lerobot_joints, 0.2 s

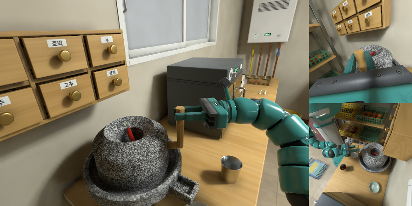R joints -4 11 -36 29 12 -34 129, 559 267 311, 15 99 0, 99 -15 0, 26. Torso joints 554. Camera 151 381 525, 92 -10 -39, -14 -99 -6
{"j1.pos": -4.4, "j2.pos": 11.2, "j3.pos": -35.6, "j4.pos": 28.6, "j5.pos": 11.5, "j6.pos": -34.4, "j7.pos": 129.0, "grip.pos": 23, "t1.pos": 553.6}

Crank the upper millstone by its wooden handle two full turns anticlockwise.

{"j1.pos": 2.9, "j2.pos": 12.0, "j3.pos": -35.3, "j4.pos": 25.8, "j5.pos": 12.1, "j6.pos": -31.2, "j7.pos": 129.5, "grip.pos": 20, "t1.pos": 553.7}
